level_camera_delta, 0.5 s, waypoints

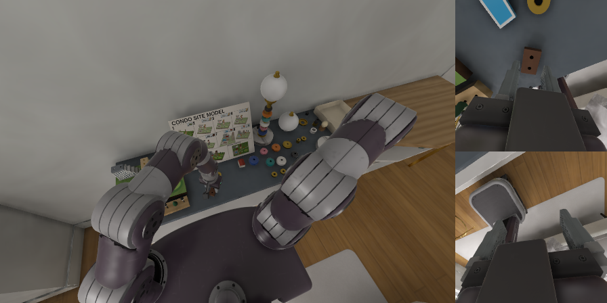R 297 735 246, 0 100 1, 100 0 9, 94. L -76 825 332, 0 100 1, 94 0 -33, 38. Base. Camera 874, 0 83 56, 100 0 0

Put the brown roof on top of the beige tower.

R500500500 L498535500500500500500 B500500500
